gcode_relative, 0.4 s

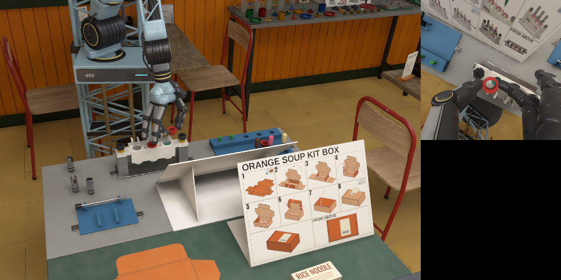R 482 263 960, 16 14 -98, 63 -78 -1, 31, tips 0 -29 176, 30 99 174, 0 26 178, -30 99 174. Base. Camera 1815 248 1786, -83 10 -55, 9 99 3

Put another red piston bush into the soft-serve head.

G91 G1 X3.9 Y-17.5 Z-26.0 A1.2 B-1.7 C0.1 S16.3
M100 (thumb) 0.0 -1.2 0.2
M100 (index) 0.0 3.7 -2.3
M100 (middle) 0.0 0.9 -0.2
M100 (ring) 0.0 3.8 -2.3
